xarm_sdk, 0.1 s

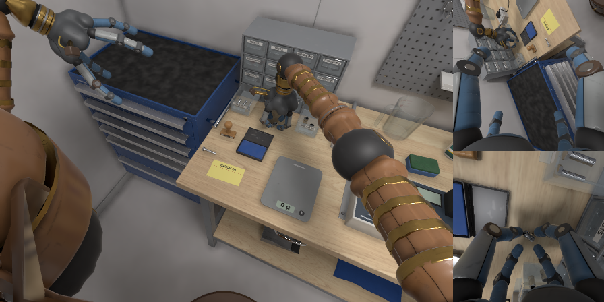R 844 163 915, 9 4 -100, 83 -56 5, 40, tips 0 -30 179, 30 0 178, 0 29 179, -30 0 179. L 538 560 1257, 50 -46 -73, -87 -30 -40, 195, tips 0 110 179, 110 0 179, 0 -110 179, -110 0 179. Camera 105 36 1668, 54 26 -80, 43 -90 0
right.set_servo_cartesian([844.0, 162.9, 915.4, 177.1, -4.8, 56.0])
right.set_gripper_position(173)
right.move_thumb(0.0, -29.9, 178.9)
right.move_index(30.0, -0.3, 178.4)
right.move_middle(-0.4, 29.5, 178.7)
right.move_ring(-30.1, -0.3, 179.2)
left.set_servo_cartesian([537.9, 559.9, 1256.8, -151.4, -33.2, -87.7])
left.set_gripper_position(850)
left.move_thumb(0.0, 109.8, 178.8)
left.move_index(109.9, 0.0, 178.8)
left.move_middle(0.0, -109.9, 178.8)
left.move_ring(-109.9, 0.0, 178.8)

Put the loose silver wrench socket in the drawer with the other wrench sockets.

right.set_servo_cartesian([843.4, 162.5, 904.4, 177.8, -6.1, 54.6])
right.set_gripper_position(174)
right.move_index(30.1, -0.3, 178.4)
right.move_middle(-0.4, 29.6, 178.7)
right.move_ring(-29.9, -0.5, 179.1)
left.set_servo_cartesian([537.6, 560.5, 1256.5, -151.3, -33.2, -87.7])
